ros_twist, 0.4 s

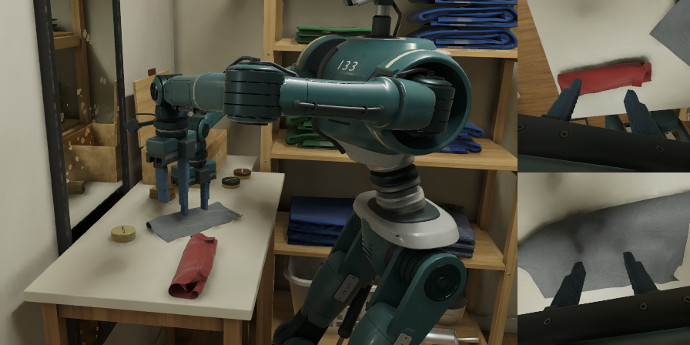R 389 -247 38, 0 -1 -100, -85 -52 0, 53. L 458 -5 171, 0 0 -100, -64 -77 0, 60. Base. Camera 527 1045 542, -22 -93 -30, -97 22 2

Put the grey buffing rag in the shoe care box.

right_twist: {linear: {x: 0.003, y: -0.001, z: -0.035}, angular: {x: -0.01, y: -0.01, z: -0.01}}
right_gripper: {position: 0.053}
left_twist: {linear: {x: 0.000, y: 0.000, z: 0.000}, angular: {x: 0.00, y: 0.00, z: 0.00}}
left_gripper: {position: 0.060}
cmd_vel: {linear: {x: 0.000, y: 0.000}, angular: {z: 0.000}}
